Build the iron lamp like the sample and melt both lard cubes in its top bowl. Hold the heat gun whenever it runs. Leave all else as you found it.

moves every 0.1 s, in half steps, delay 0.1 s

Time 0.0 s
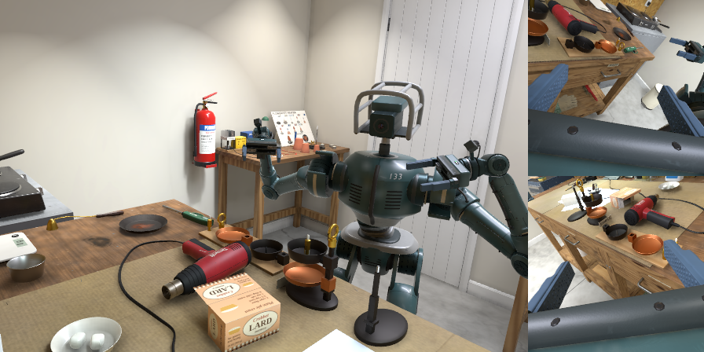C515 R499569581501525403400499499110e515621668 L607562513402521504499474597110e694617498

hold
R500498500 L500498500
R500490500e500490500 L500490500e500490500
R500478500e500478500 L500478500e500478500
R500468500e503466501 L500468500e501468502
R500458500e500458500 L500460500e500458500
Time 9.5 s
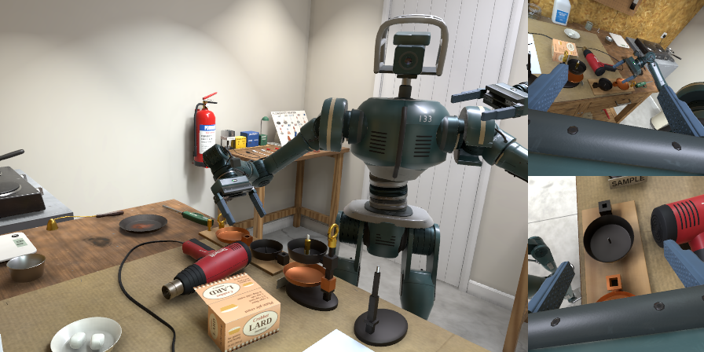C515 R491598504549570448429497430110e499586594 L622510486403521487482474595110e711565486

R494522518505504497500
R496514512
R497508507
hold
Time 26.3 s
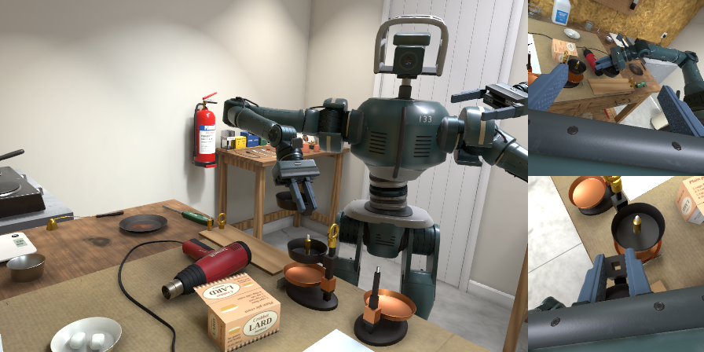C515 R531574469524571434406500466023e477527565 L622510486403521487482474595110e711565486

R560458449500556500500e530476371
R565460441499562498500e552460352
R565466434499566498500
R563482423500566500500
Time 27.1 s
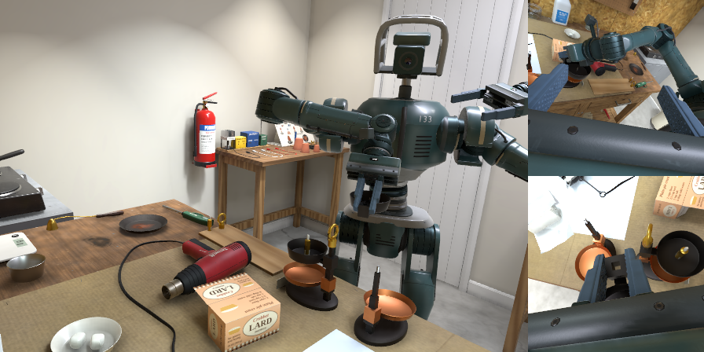C515 R556567438463571439414500552023e516520507 L622510486403521487482474595110e711565486

R524558414500538500500
R515550434499526498500
R508536455499516498500
R502520477500508500500
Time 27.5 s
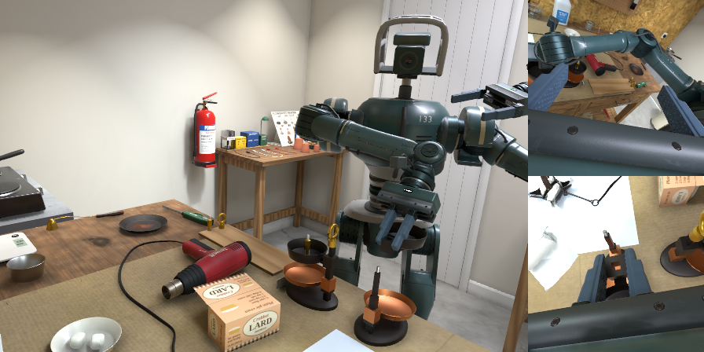C515 R561578421449570450430500572023e535529498 L622510485403521487482474595110e711565486

R499508491
hold
hold
R498500501
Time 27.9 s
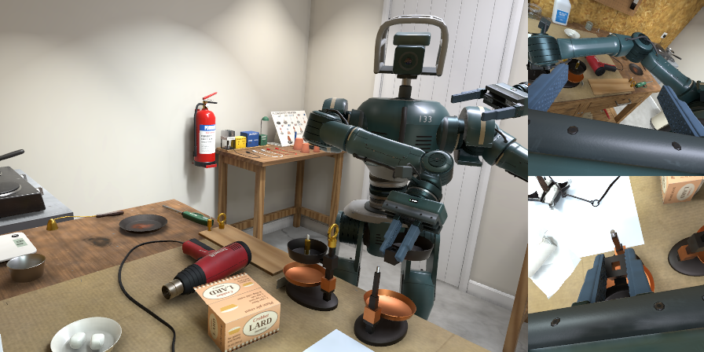C515 R562580419448570451432500573023e537529498 L622510486403521487482474595110e711565486

R498500501502500499500
R496494498
R488480489
R477468479499500498500
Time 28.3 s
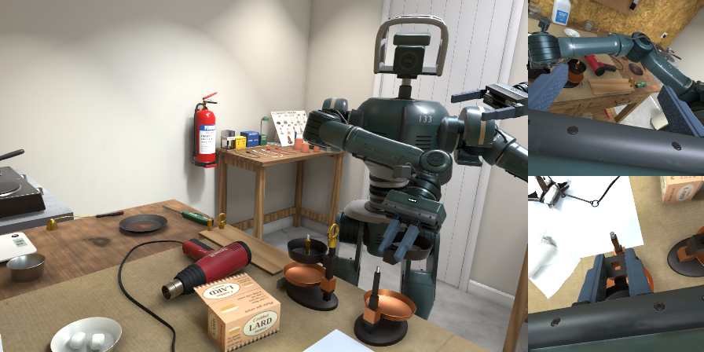C515 R560578418448570452432500573023e537529498 L622510486403521487482474595110e711565486

R470468471
R468476471
R472490475
R478506480
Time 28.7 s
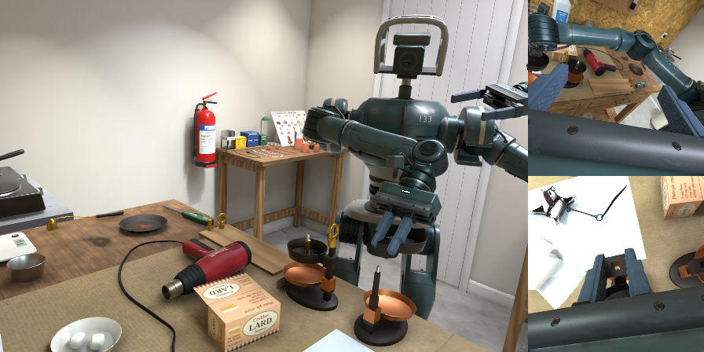C515 R554573412448571452432500573023e536527498 L622510486403521487482474595110e711565486

R488522489
R497530495
R500532500
R501534502
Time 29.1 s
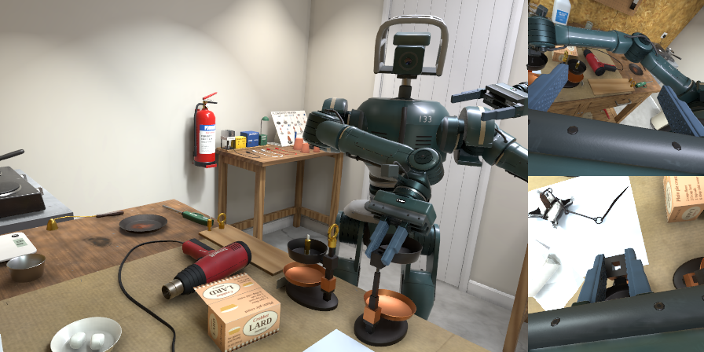C515 R552579411448570451432500573023e537531497 L622510486403521487482474595110e711565486

R501542502
R501548502
R501546502
R501538502
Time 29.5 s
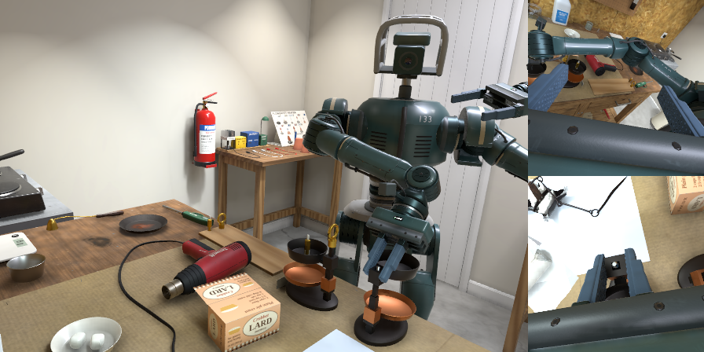C515 R552589411448570451432500573023e538536497 L622510486403521487482474595110e711565486

R501528502
R501518502
hold
R501500502
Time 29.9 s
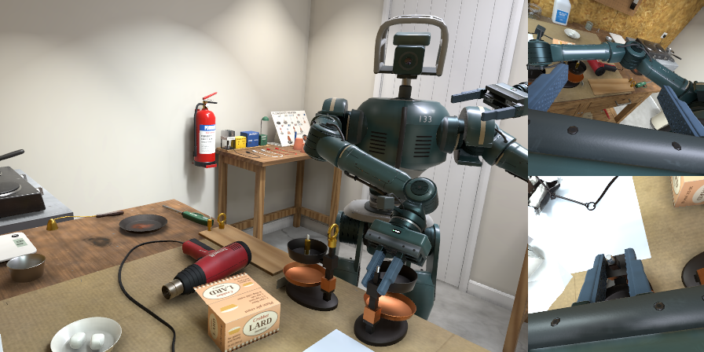C515 R552593411448570451432500573023e538538497 L622510486403521487482474595110e711565486

hold
hold
R501500502500500500517
hold
R500500500
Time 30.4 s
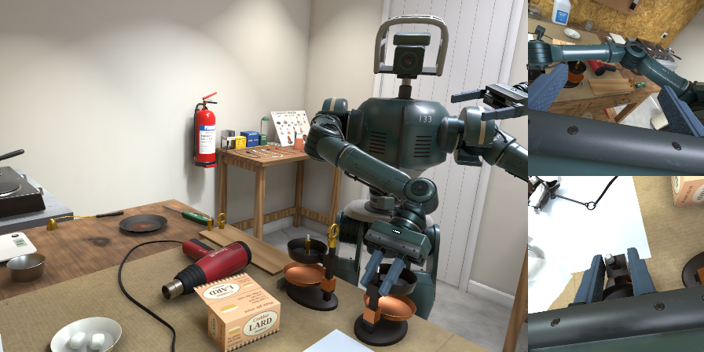C515 R552593411448570451432500573038e538538497 L622510486403521487482474595110e711565486

hold
hold
hold
R512482511
R525464525
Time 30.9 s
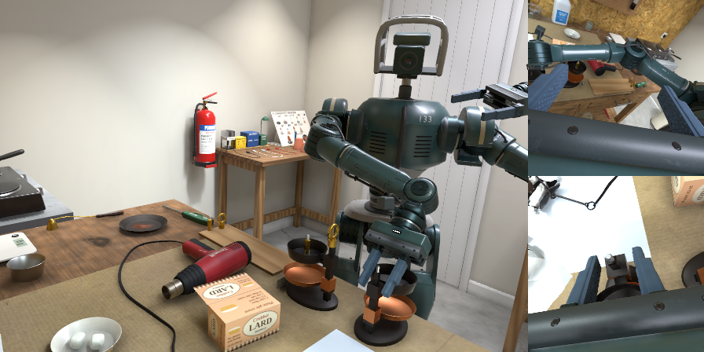C515 R552593411448570451432500573040e538537497 L622510486403521487482474595110e711565486

R532446532e492458503
R534438533
R526428524
R516422514
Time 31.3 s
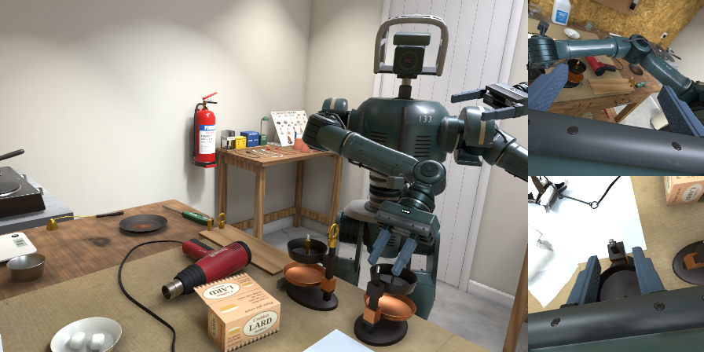C515 R559581417448570451432501573040e537528498 L622510486403521487482474595110e711565486

R506416506
R502418503
R500434500
R499456498
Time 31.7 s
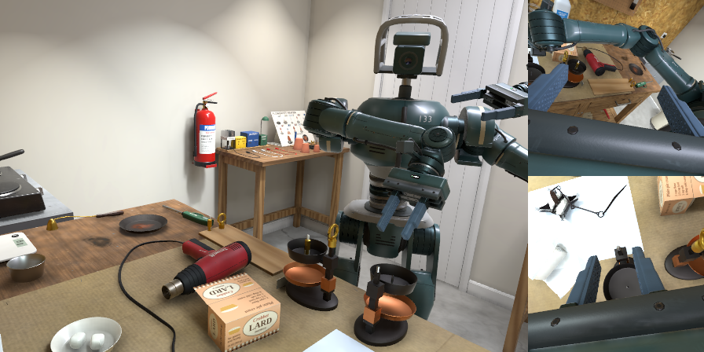C515 R561563419448570451432501573040e537520499 L622510486403521488482474595110e711565486

R500478500
hold
hold
hold
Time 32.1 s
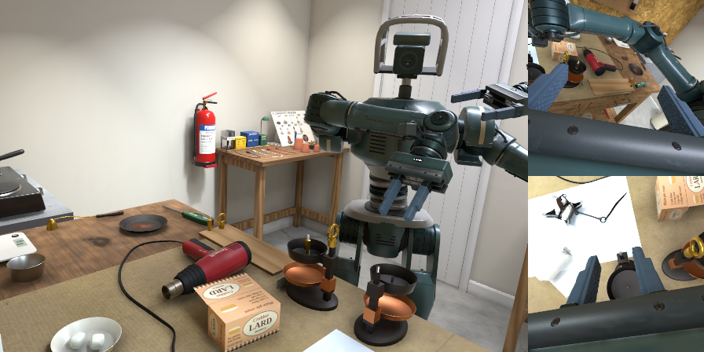C515 R561559419448570451432500573040e537519499 L622510486403521487482474595110e711565486

B500499497
B500497490
B500493479
R497500499 B500489467
B500485456
